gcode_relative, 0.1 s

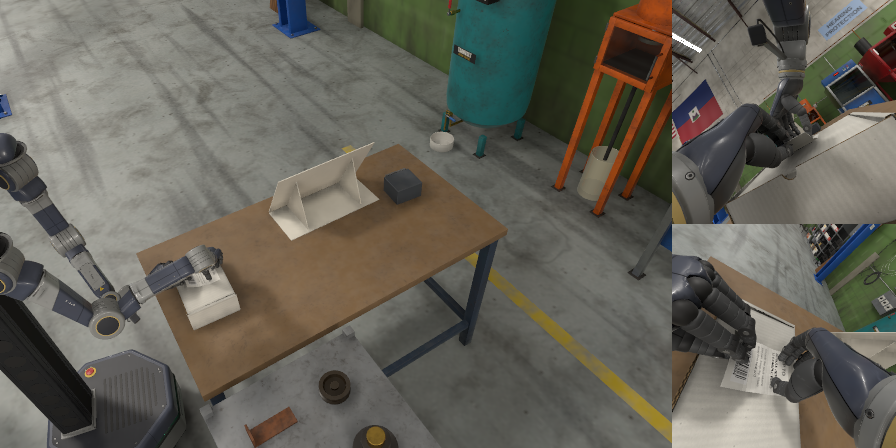R 544 -46 898, 2 6 -100, 15 99 6, 29, tips 16 26 124, 21 69 126, 4 70 126, -12 70 122, -27 72 109. L 468 -54 908, 85 14 -50, -49 -8 -87, 0, tips 15 -41 124, 21 -52 125, 4 -53 125, -12 -49 121, -28 -49 110. Base. Camera 616 -1258 2186, 22 68 -69, 94 -34 -4

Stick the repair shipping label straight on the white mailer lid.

T1 G91 G1 X0.0 Y0.0 Z0.0 A0.0 B0.0 C0.0 S33.7
